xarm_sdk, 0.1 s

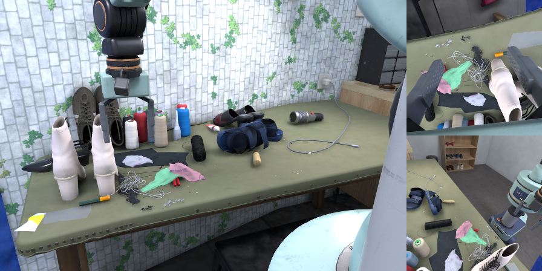R 542 195 216, 0 0 -100, 0 100 0, 80. Camera -83 272 450, 87 -34 -36, -36 -93 1
arm.set_servo_cartesian([542.2, 194.6, 216.4, 180.0, 0.0, 179.9])
arm.set_gripper_position(850)

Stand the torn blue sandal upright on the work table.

arm.set_servo_cartesian([551.1, 175.4, 213.9, 179.7, 0.4, 180.4])
arm.set_gripper_position(425)
